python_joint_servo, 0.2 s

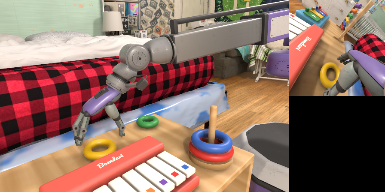R joints -73 83 308 -1 -45 1, 301 861 50, 0 0 -100, 29 96 0, 93, tips 15 -10 122, 21 104 119, 4 105 123, -13 106 119, -28 102 98. Torso joints 314. Camera -137 1075 313, 73 -61 -31, -65 -76 -3
arm.servo_j([-1.280, 1.444, 0.308, -0.014, -0.791, 0.010])
arm.gripper.move(0.093)
arm.move_thumb(0.015, -0.010, 0.122)
arm.move_index(0.021, 0.104, 0.119)
arm.move_middle(0.004, 0.105, 0.123)
arm.move_ring(-0.013, 0.106, 0.119)
arm.move_little(-0.028, 0.102, 0.098)
torso.move(0.314)

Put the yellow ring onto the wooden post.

arm.servo_j([-1.283, 1.414, 0.318, -0.030, -0.763, 0.018])
arm.move_index(0.021, 0.103, 0.119)
arm.move_middle(0.004, 0.106, 0.123)
